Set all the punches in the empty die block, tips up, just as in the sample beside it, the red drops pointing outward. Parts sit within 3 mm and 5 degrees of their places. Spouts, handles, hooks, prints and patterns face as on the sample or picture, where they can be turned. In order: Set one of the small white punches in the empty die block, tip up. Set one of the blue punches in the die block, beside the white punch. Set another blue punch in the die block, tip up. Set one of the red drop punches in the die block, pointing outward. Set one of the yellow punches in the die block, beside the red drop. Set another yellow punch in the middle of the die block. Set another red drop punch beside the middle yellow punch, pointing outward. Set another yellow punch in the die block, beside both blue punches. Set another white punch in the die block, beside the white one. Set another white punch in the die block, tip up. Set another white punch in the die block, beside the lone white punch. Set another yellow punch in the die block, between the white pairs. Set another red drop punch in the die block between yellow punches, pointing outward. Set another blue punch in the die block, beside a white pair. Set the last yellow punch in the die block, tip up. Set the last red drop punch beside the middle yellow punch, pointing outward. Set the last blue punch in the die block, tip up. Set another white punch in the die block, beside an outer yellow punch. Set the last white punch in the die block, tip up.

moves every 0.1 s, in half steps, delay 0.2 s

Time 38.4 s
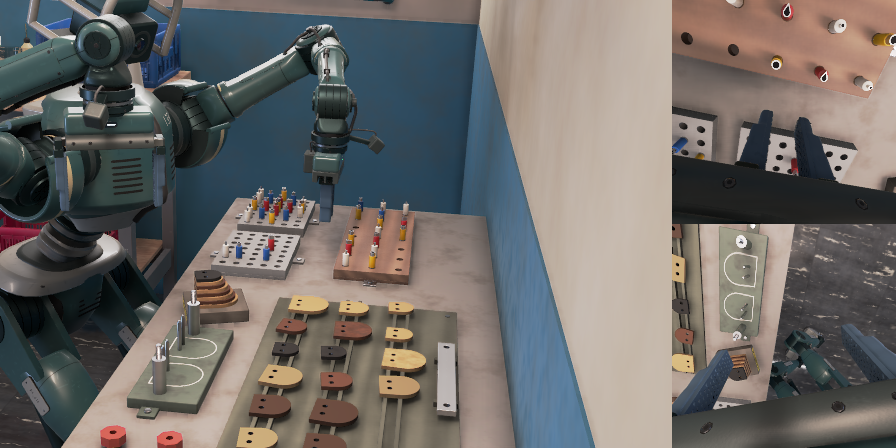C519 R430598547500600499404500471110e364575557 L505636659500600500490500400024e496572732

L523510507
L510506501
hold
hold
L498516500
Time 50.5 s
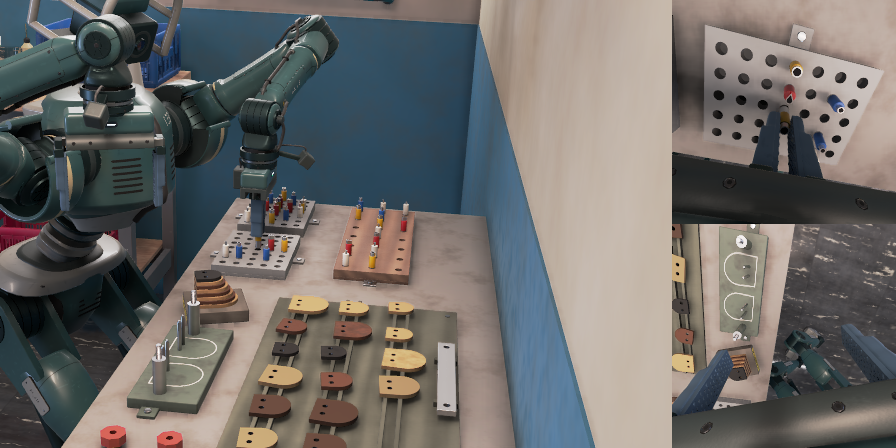C519 R430598547500600499404500471110e364575557 L472643651500600500490500400010e492565720

L500508500
L500510500
L500510500
L500508500
L500508500
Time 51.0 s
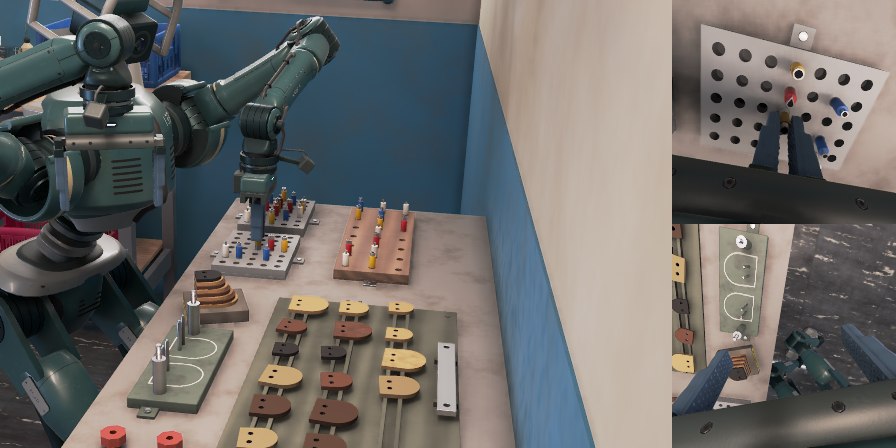C519 R430598546500600499404500471110e364575557 L472646651500600500490500400010e492566719

L500508500e497496496
L500506500
hold
hold
L500502500500500500514
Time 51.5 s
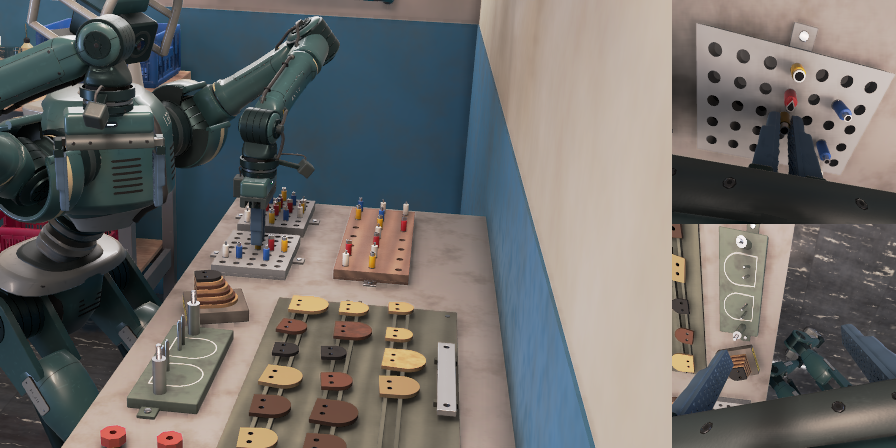C519 R430598547500600499404500471110e364575557 L472647651500600500490500400010e492566718

hold
hold
hold
L500496500
L500478500
L502460500
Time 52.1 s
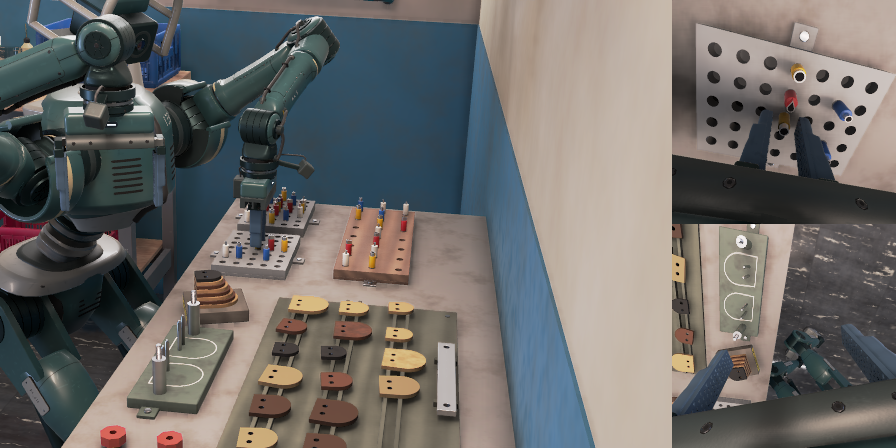C519 R430598547500600499404500471110e364575557 L472648651500600500490500400024e492566718

L510454499
L522456499
L543470497
L563484496
L583494496e511516509
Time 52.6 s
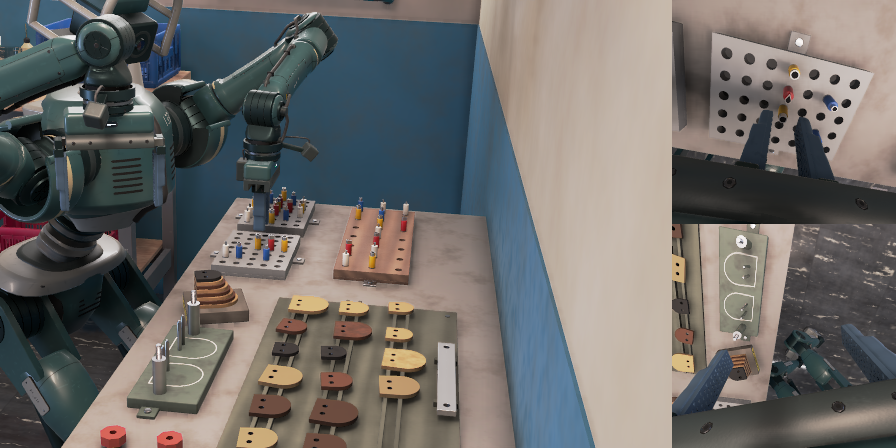C519 R430598547500600499404500471110e364575557 L474638651500600500490500400024e491564722

L593498497e513518506
L595500496e516522502
L595502496e515522496
L587506497
L575508497
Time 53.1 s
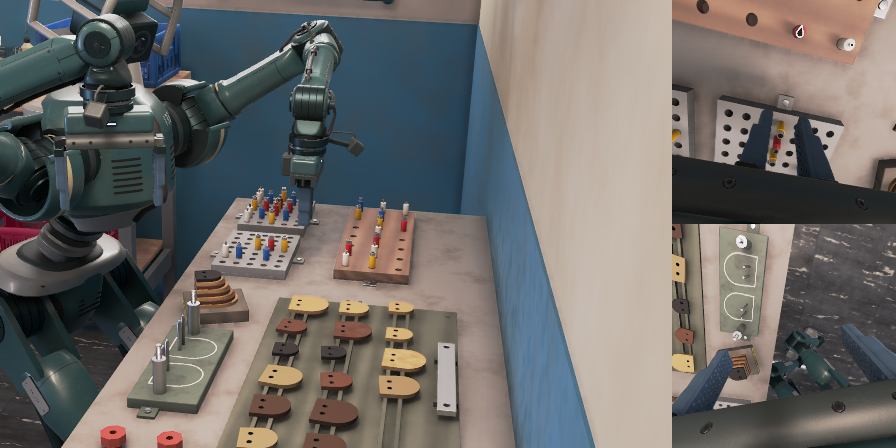C519 R430598547500600499404500471110e364575557 L496636650500600500490500400024e495569724

L553512498
L531512498
L514508498
hold
L500500500
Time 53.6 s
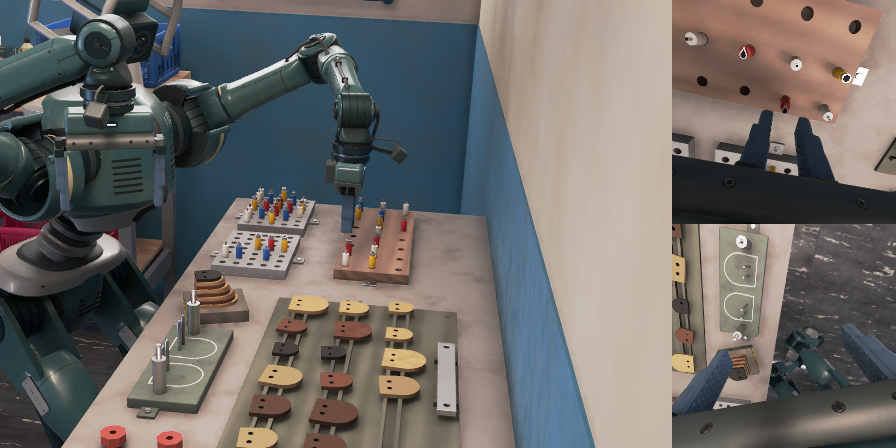C519 R430598547500600499404500471110e364575557 L513638649499600500490500400024e498574722

hold
L500502500
L498516500
L498532502
L498536502
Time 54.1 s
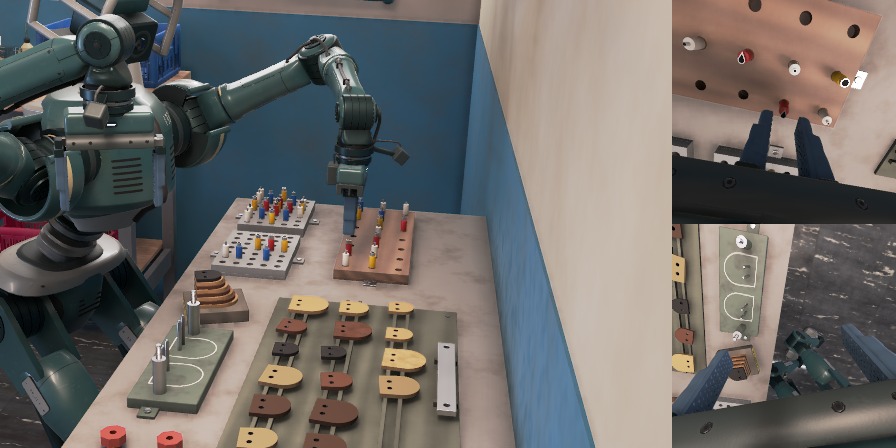C519 R430598547500600499404500471110e364575557 L514639649500600500490500400024e498575721

L498532500e502506496
L500522500
L500510500
L500504500
hold
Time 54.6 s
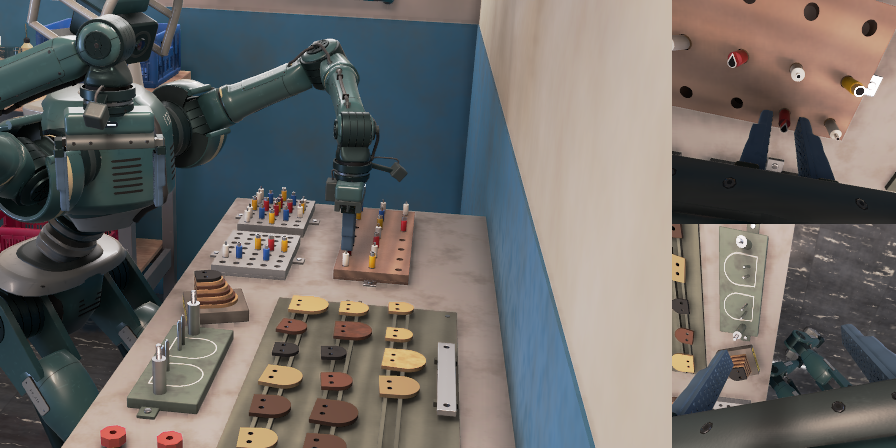C519 R430598546500600499404500471110e364575557 L513647649500600500490500400024e499577721

L500500500500500500483
hold
hold
hold
L500496500
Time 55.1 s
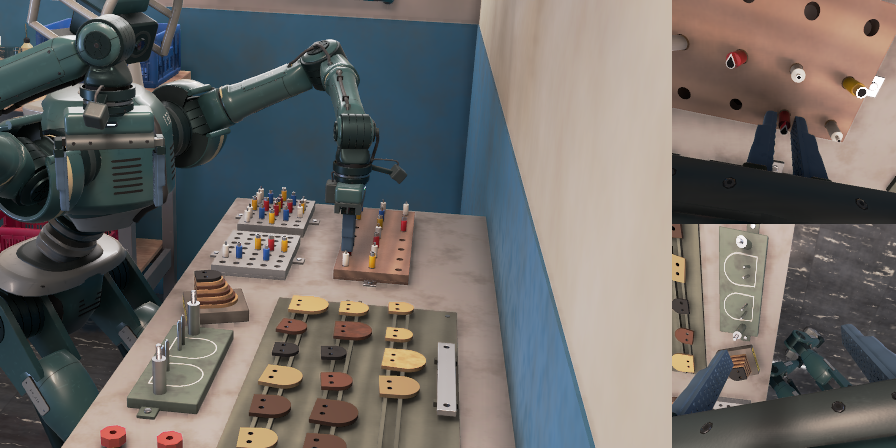C519 R430598547500600499404500471110e364575557 L513647649500600500490500400012e499577721

L500484500
L500468498500502500500
L498452498500510500500
L492444499500520500500
L484448498500528500500
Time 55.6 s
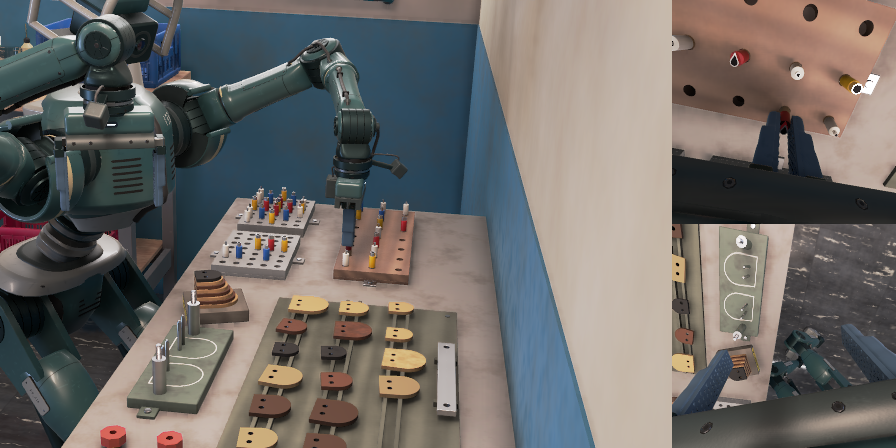C519 R430598547500600499404500471110e364575557 L513644649500600500490500401010e499576721

L478460497500534500500
L470478496500536500500e494488501
L462492495500536500500e494490501
L458500495500536500500e498496500
L458502495500538502500
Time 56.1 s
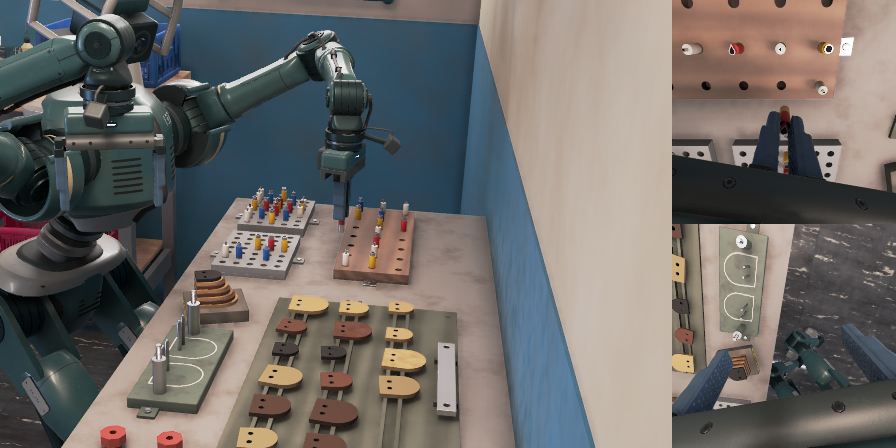C519 R430598547500600499404500471110e364575557 L509632649500600500464500407010e497572722

L460500497500538502500
L460500497500536500500
L460500495500536500500
L460500495500536502500e497496494
L458500495500536502500
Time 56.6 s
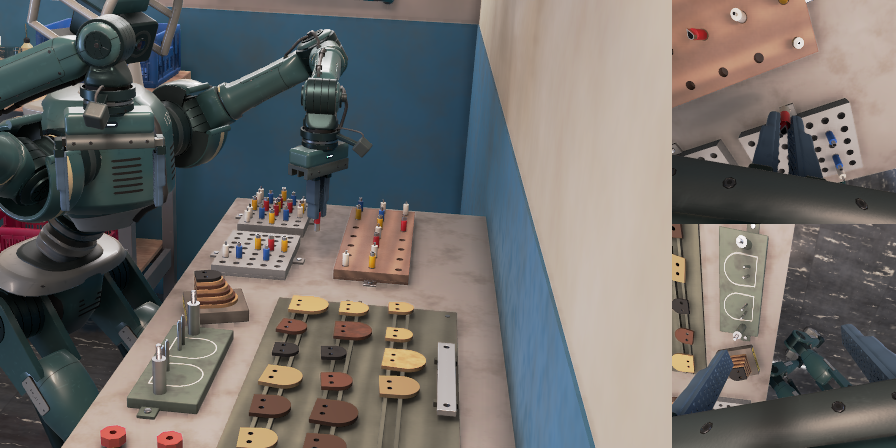C519 R430598547500600499404500471110e364575557 L497632648500600500434500425010e497572722

L458500495500536500500
L460500495500536500500
L460500497500536500500
L460500497500538502500
L460500495500538502500e498498488
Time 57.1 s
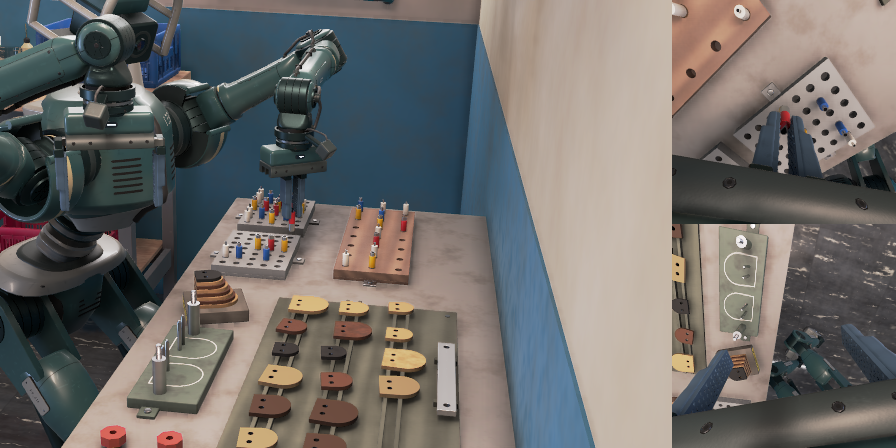C519 R430598546500600499404500471110e364575557 L486632646500600500412500452010e496572720

L460500495500536500500
L460502497500536500500
L466508498500536500500
L472516497500536500500
L482530498500532502500
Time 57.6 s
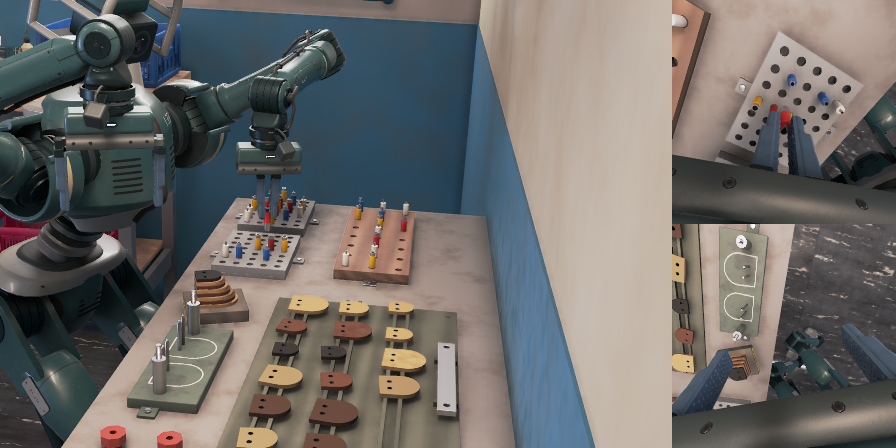C519 R430598546500600499404500471110e364575557 L475632646500600500401500485010e496572717

L490544499500524502500e509518491
L496544500500512500500
L498532500
L500516500
hold
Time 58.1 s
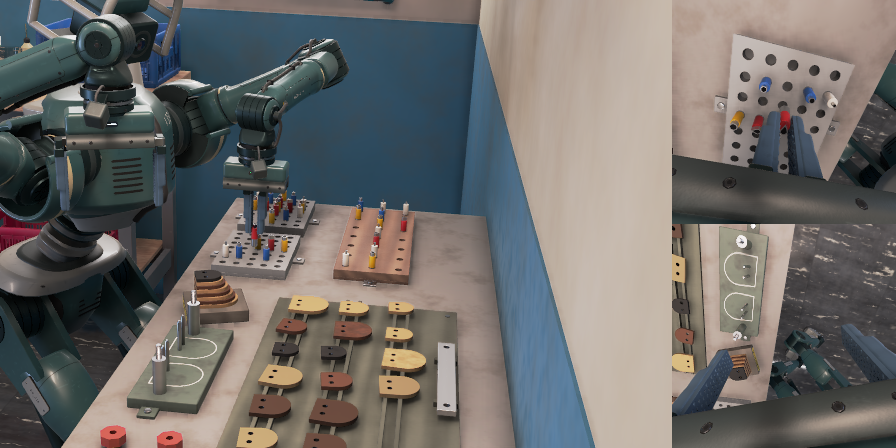C519 R430598547500600499404500471110e364575557 L471641645500600500400500510010e498576714

L500500500
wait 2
L502502502
L503504504
L503506504
L502508502
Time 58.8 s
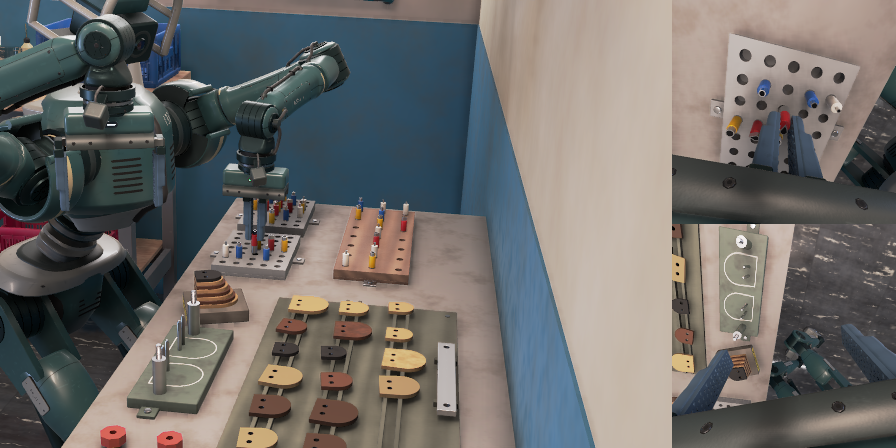C519 R430598546500600499404500471110e364575557 L471643645500600500400500510010e498577714

L500510500
L500510500
L500510500
L500508500
L500508500
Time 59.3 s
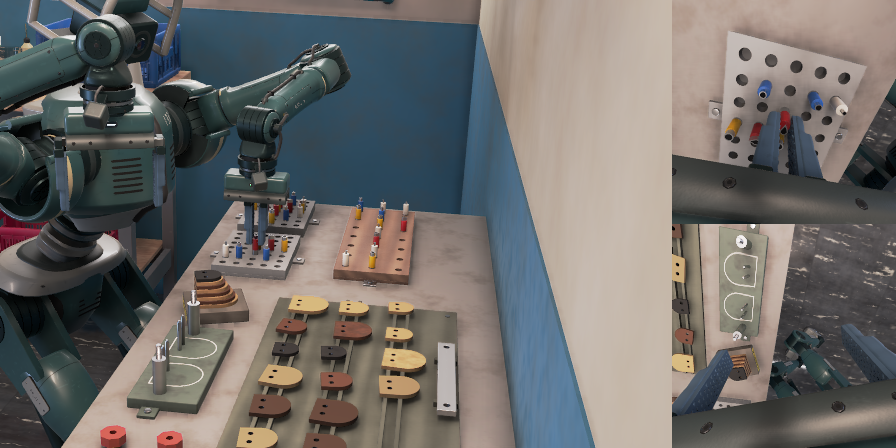C519 R430598547500600499404500471110e364575557 L472646646500600500400500510010e499578714

L500508500
L500506500
hold
hold
L500502500500500500514
hold
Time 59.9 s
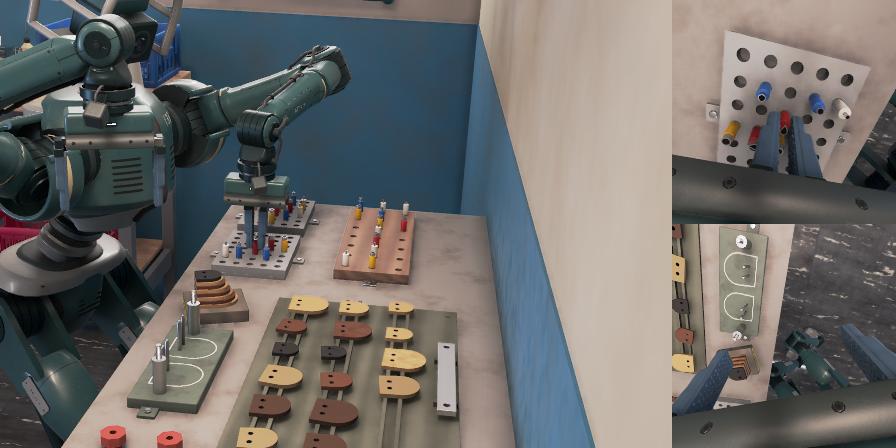C519 R430598547500600499404500471110e364575557 L472647646500600500400500510010e499579714

hold
hold
L500490500
L500470500
L506454499
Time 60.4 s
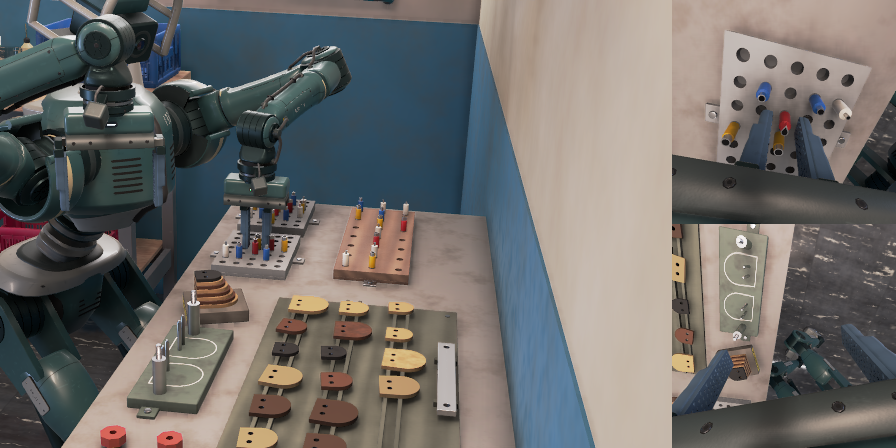C519 R430598547500600499404500471110e364575557 L472647646500600500400500510024e499579714

L514452498
L531462494e495488509
L554476489e499498508
L574490485e505510505
L591498485e510518501
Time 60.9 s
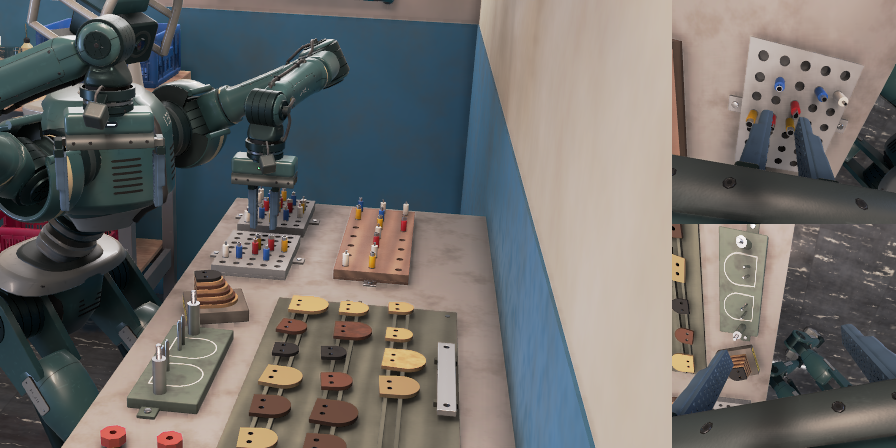C519 R430598547500600499404500471110e364575557 L476637645500600500400500510024e498576716

L597500484e508518497
L597502482e507518491
L597502482e506520483
L597500482498502498500e505518478
L591502483e503518474
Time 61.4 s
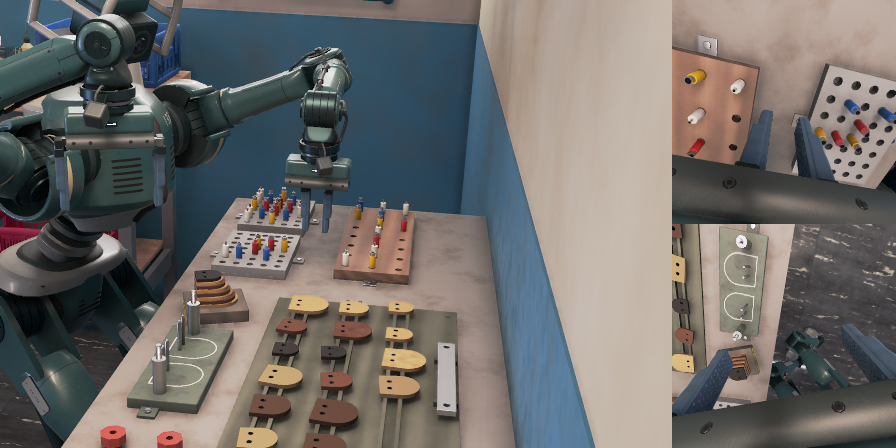C519 R430598547500600499404500471110e364575557 L501636640499600500400499510024e500580715

L583506484e502518470
L566510488e499516472
L541512491
L523510495
hold
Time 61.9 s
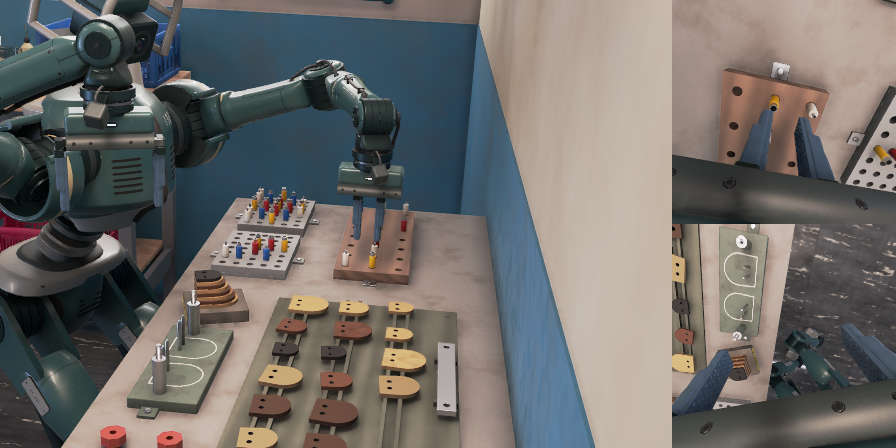C519 R430598546500600499404500471110e364575557 L522638636500600500401500510024e500585708

hold
hold
hold
L500516500
L500532500
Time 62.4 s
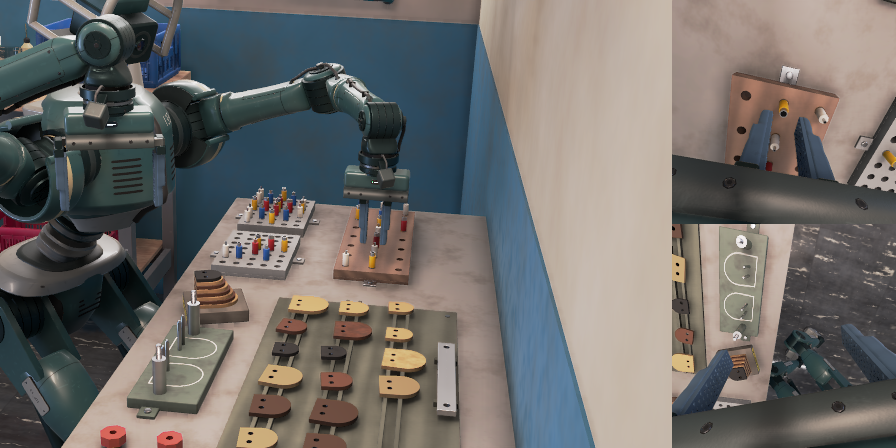C519 R430598547500600499404500471110e364575557 L524638636500600500401500510024e500586706

L500538500
L500532500
L498522500
L500512502
hold
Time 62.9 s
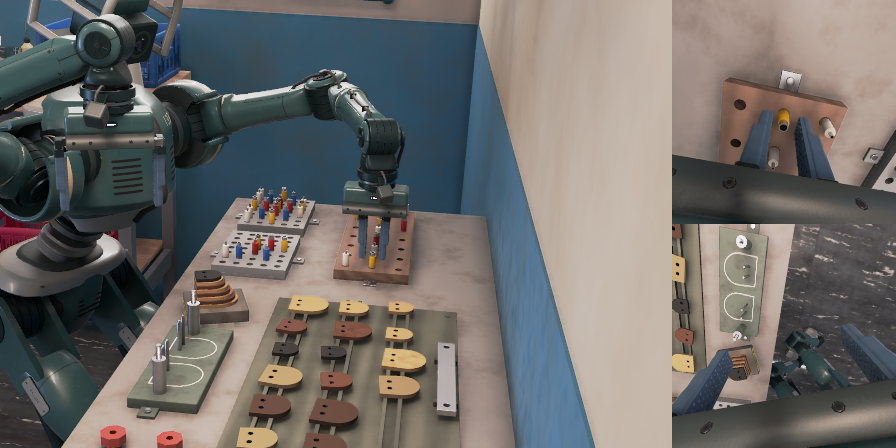C519 R430598547500600499404500471110e364575557 L524646636500600500401500510024e501590707

L500502500
L500500498500500500483
hold
hold
hold
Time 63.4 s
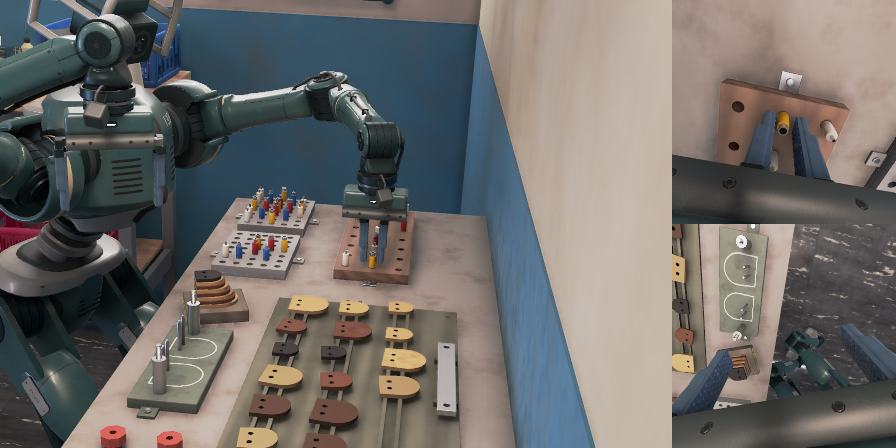C519 R430598547500600499404500471110e364575557 L524647636500600500401500510011e502590707

L500498500
L500484500
L498468500
L492452499
L482442500e490466501
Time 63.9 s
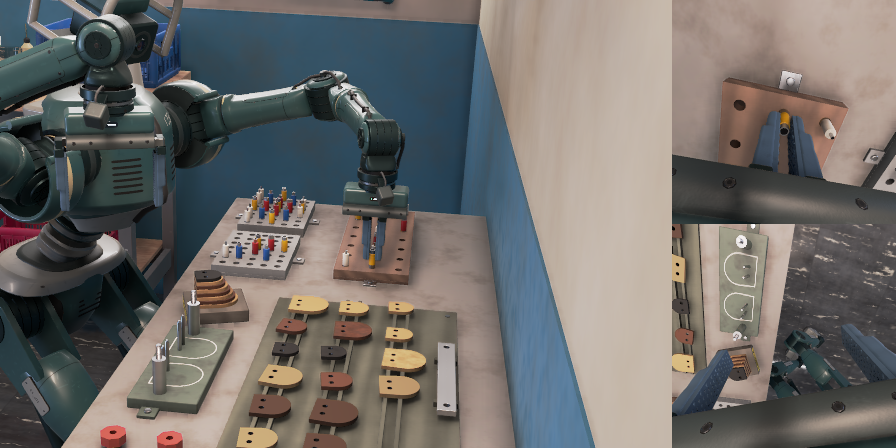C519 R430598547500600499404500471110e364575557 L524645636500600500401500510010e502590707

L462446499e489464505
L440458497e491468509
L416478496e493474511
L400494494e493478509
L390500494e492482503
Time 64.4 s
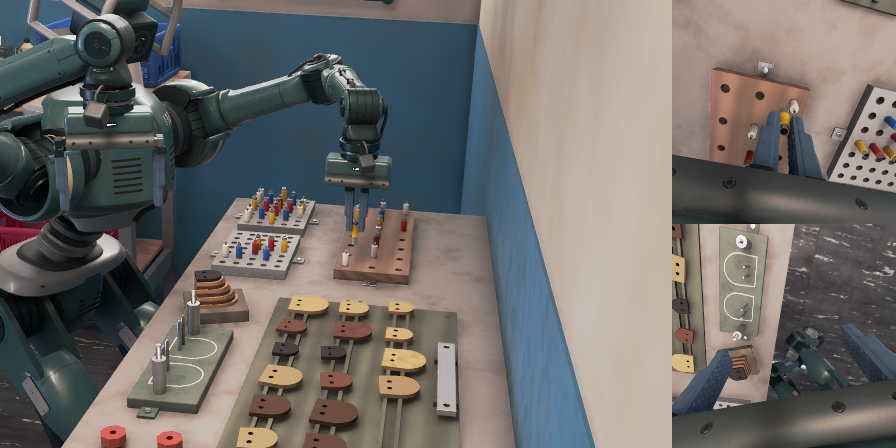C519 R430598547500600499404500471110e364575557 L514632635500600500401501510010e499582708

L392500495e489480495
L392500495e487480488
L394502493e486480482
L408508495502498502500
L428516497
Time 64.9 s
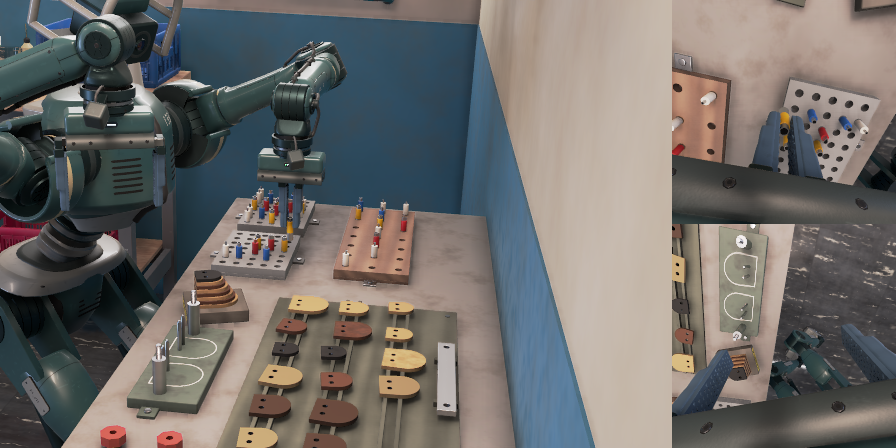C519 R430598547500600499404500471110e364575557 L485632634501600500401501510010e496576708

L454530498
L474544499
L488544499
L496532500
L500516500
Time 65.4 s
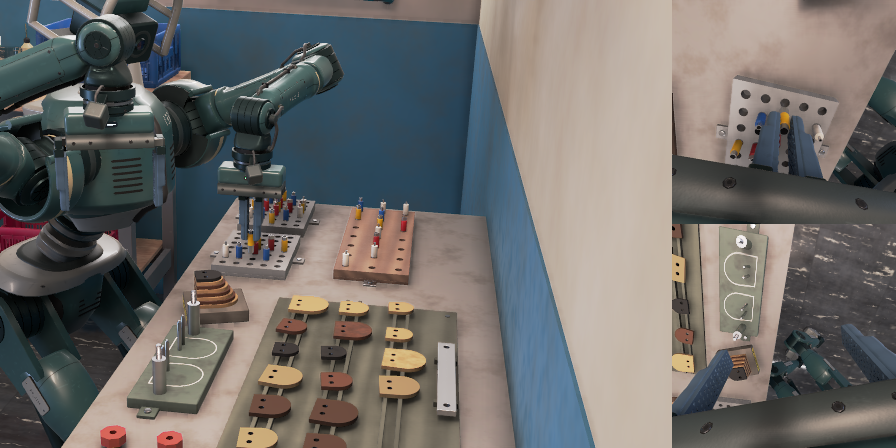C519 R430598547500600499404500471110e364575557 L470640633500600500400500509010e495576703

L502506500
hold
hold
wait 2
L502502500e498496500
L502506498e498496500
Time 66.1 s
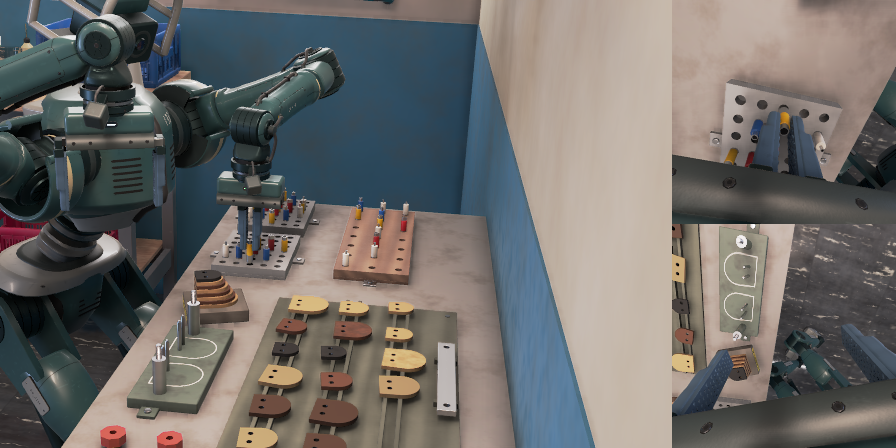C519 R430598547500600499404500471110e364575557 L470643633500600500400500509010e496578702

L500508498
L500510500
L500510500
L500510500
L500510500
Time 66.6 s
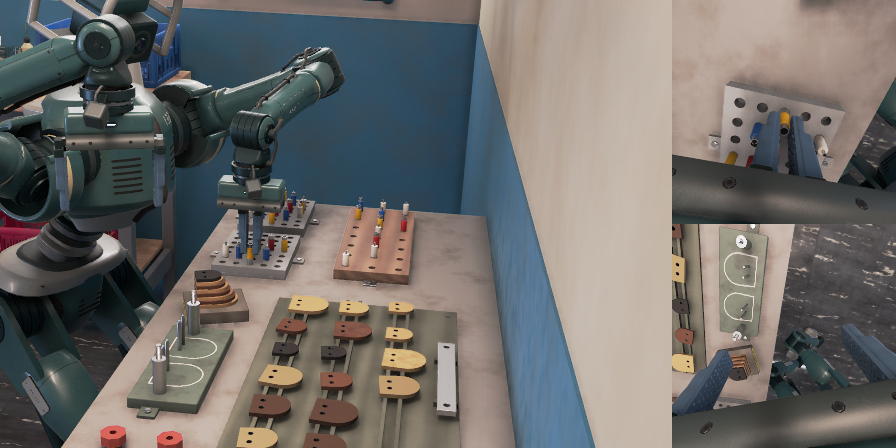C519 R430598547500600499404500471110e364575557 L470645633500600500400500510010e496578702

L500510500
L500508500
hold
hold
L500502502500502500514
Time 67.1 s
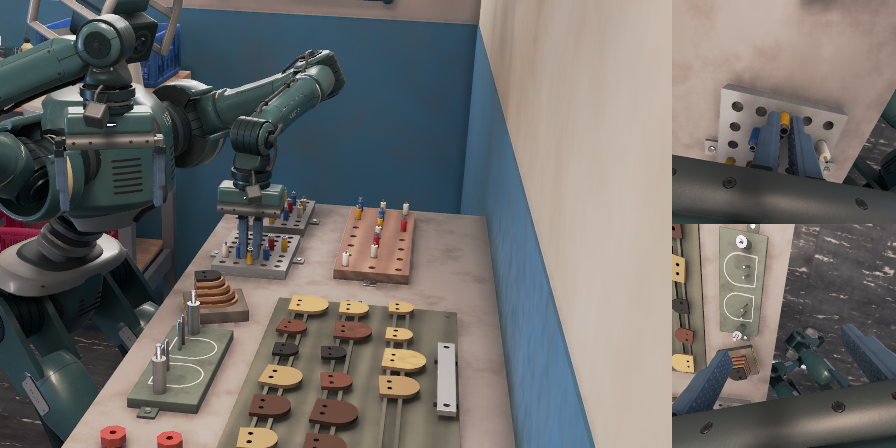C519 R430598547500600499404500471110e364575557 L470647633500600500400500509010e496579702

hold
L500502500500500500500
hold
L500488500
L500470500
L506456501
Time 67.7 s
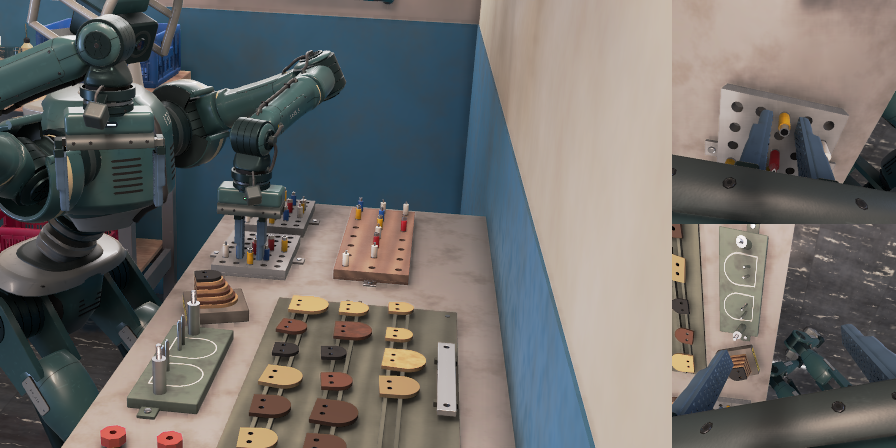C519 R430598547500600499404500471110e364575557 L470647633500600500400500510024e496579702

L514452500
L532460502
L554476505e504496521
L574490507e509504525
L590498509e513514524
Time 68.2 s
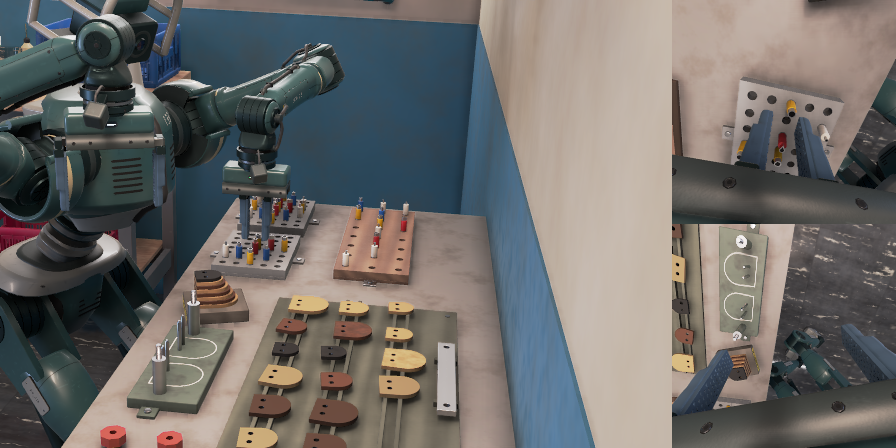C519 R430598547500600499404500471110e364575557 L474637633500600500400500510024e495577704

L598502510e513518522
L598502510
L590502509
L582506508
L564510506
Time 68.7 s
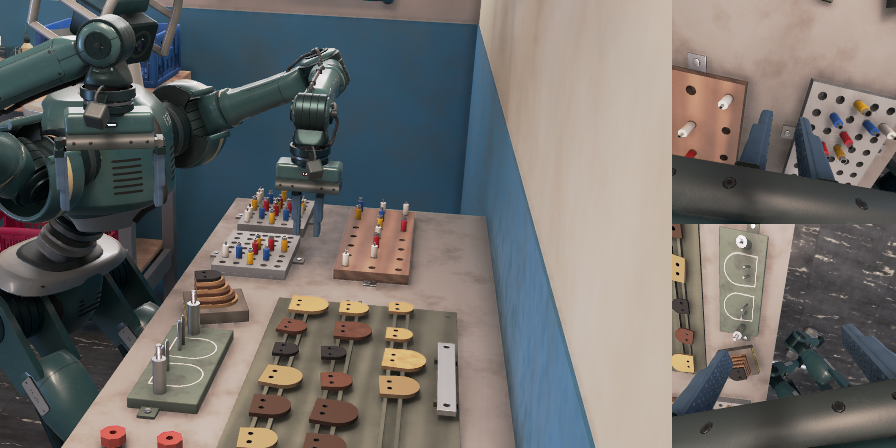C519 R430598547500600499404500471110e364575557 L497636635500600500400500510024e499580710

L542512503
L524510503
hold
hold
hold
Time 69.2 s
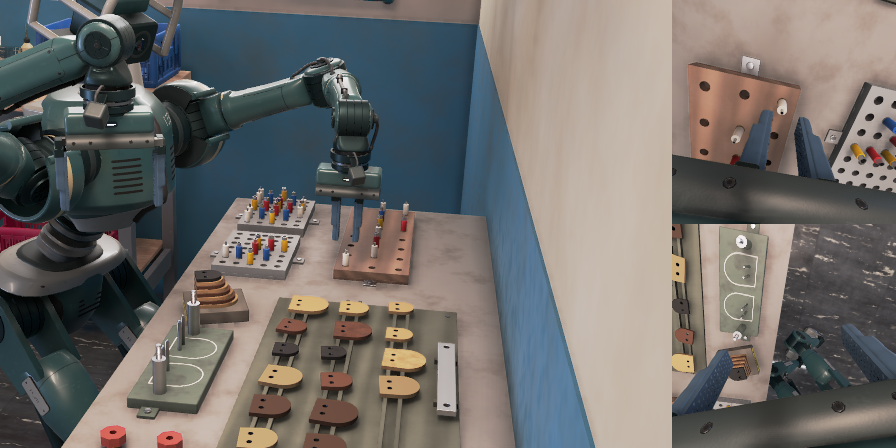C519 R430598547500600499404500471110e364575557 L512638637500600500400500510024e501584710

hold
L500516498
L500532498e502508500
L500538500e502506500
L500530500e504510502
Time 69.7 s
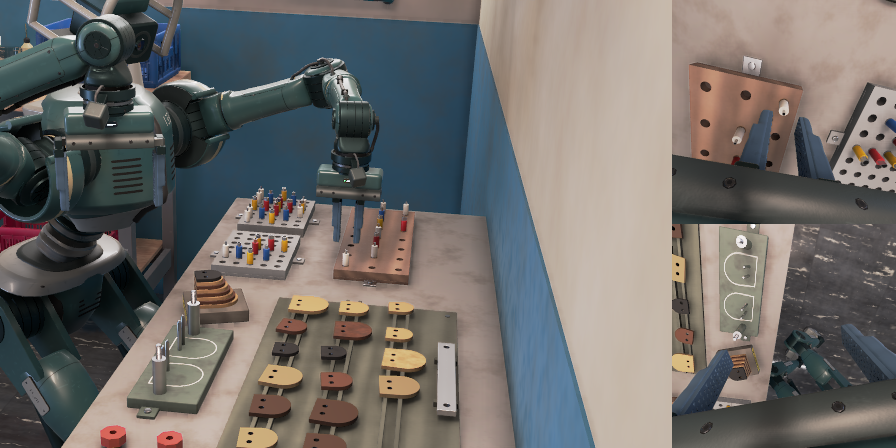C519 R430598547500600499404500471110e364575557 L512640637500600500400500510024e501585710

L500520500
L500512500
hold
hold
L500500500498500500483
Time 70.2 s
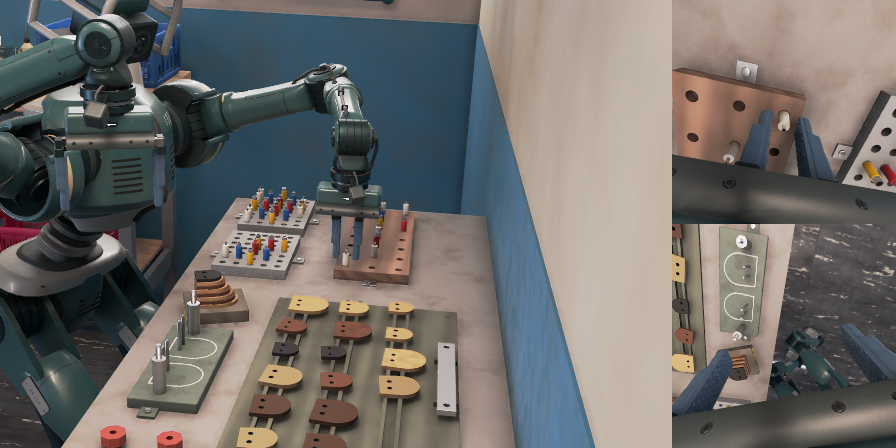C519 R430598547500600499404500471110e364575557 L513647637500600500400500510024e502587710

hold
L500500500500500500500
hold
hold
hold
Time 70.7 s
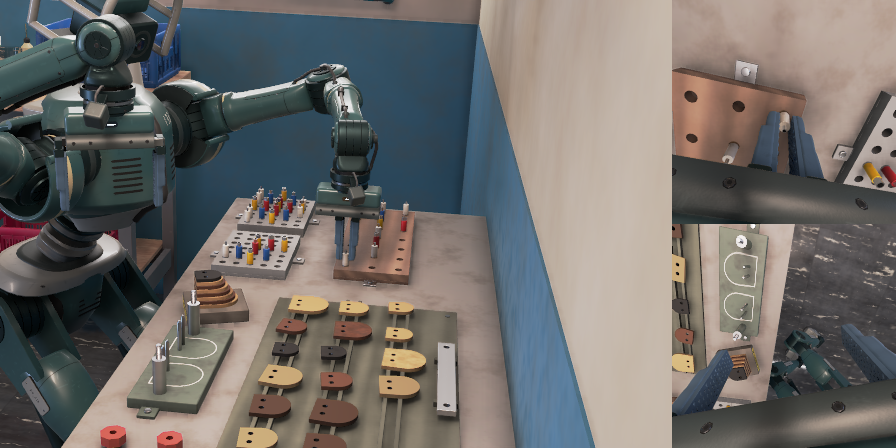C519 R430598547500600499404500471110e364575557 L512647637500600500400500510010e502587711

L500498500
L500484500
L498468500
L492452499
L482444498
L462446497e486466500
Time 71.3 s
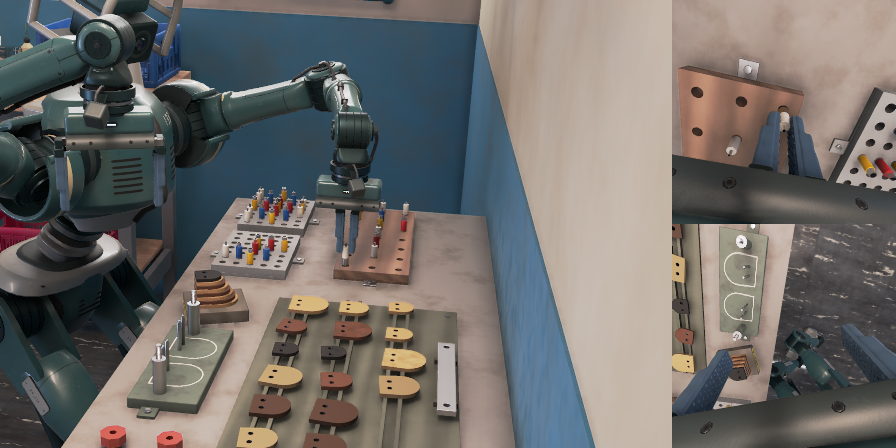C519 R430598547500600499404500471110e364575557 L512642637500600500400500510010e501586711

L438458496
L414478495
L398494495
L392500495e487476488
L390500492e482474480
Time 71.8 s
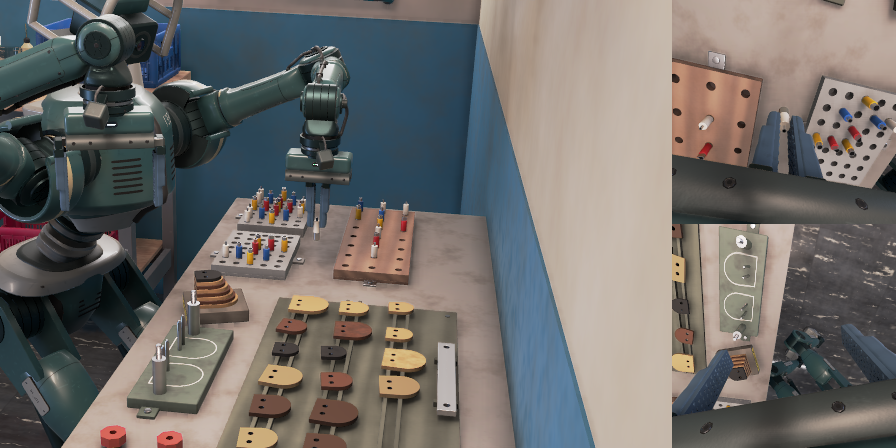C519 R430598547500600499404500471110e364575557 L496632636501600500400501510010e498579711

L390502494e481478473
L394502495e480480469
L408506495e482484470
L428516497e485492472
L454532498e493502477
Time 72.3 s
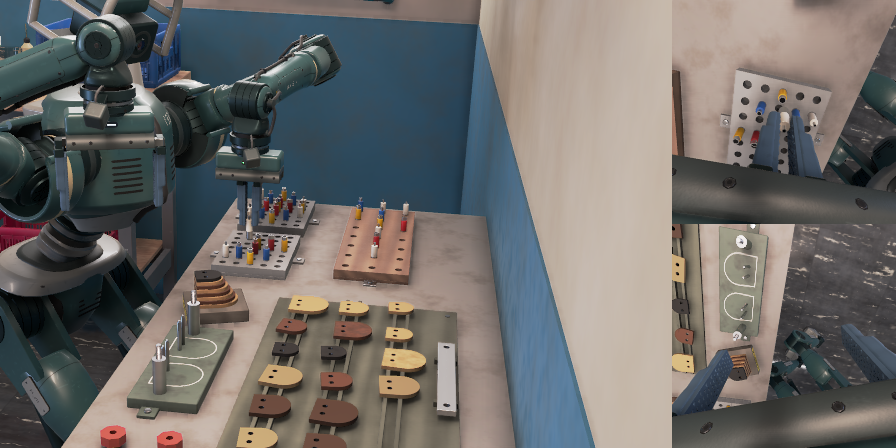C519 R430598547500600499404500471110e364575557 L467632635501600500400501510010e493572705

L474544499
L490542499
L498532500
L500518500
hold
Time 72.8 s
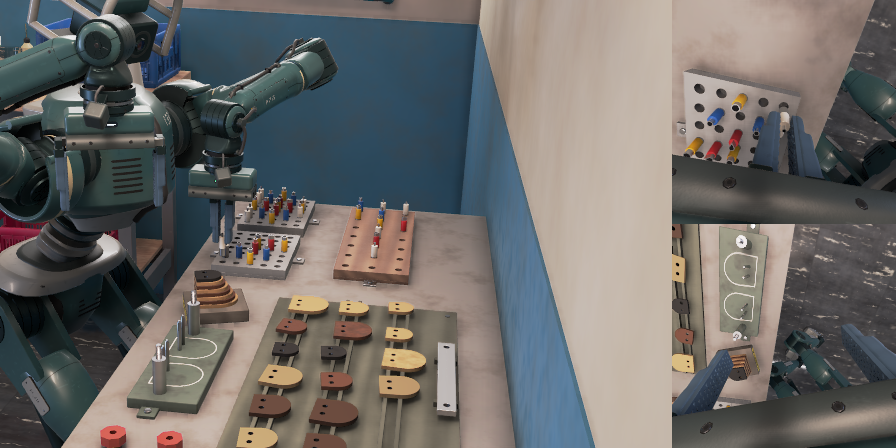C519 R430598547500600499404500471110e364575557 L458642634500600500400500510010e492573700

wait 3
L502502500
L502504500
L500508500
L500508500
L500508500
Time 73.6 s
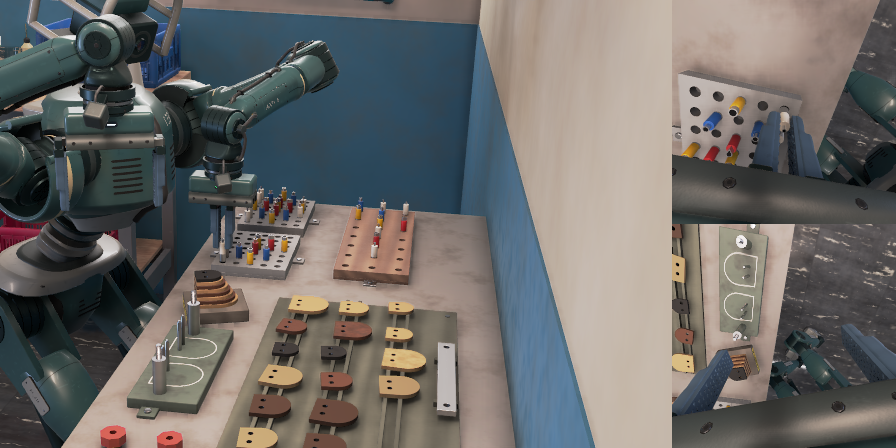C519 R430598547500600499404500471110e364575557 L458644634500600500400500510010e492575699

L500508500
L500510500
L500510500
L500508500
L500506500
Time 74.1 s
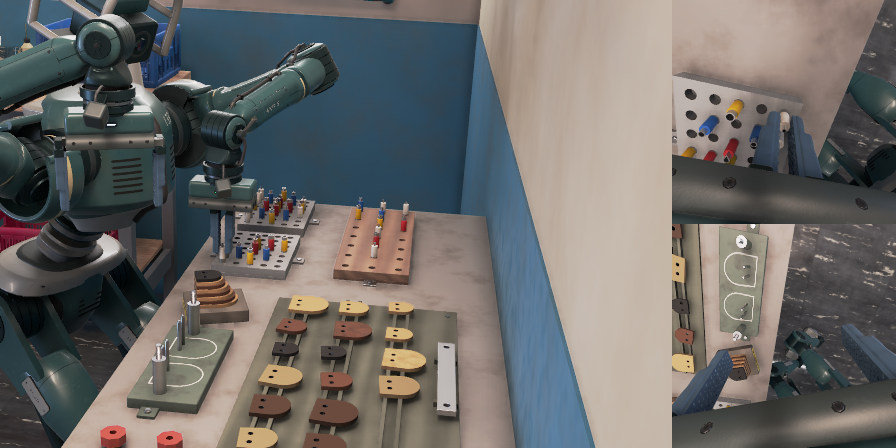C519 R430598547500600499404500471110e364575557 L458646634500600500400500510010e493576699

hold
hold
L500502500502500500514
hold
L500500500500500500500
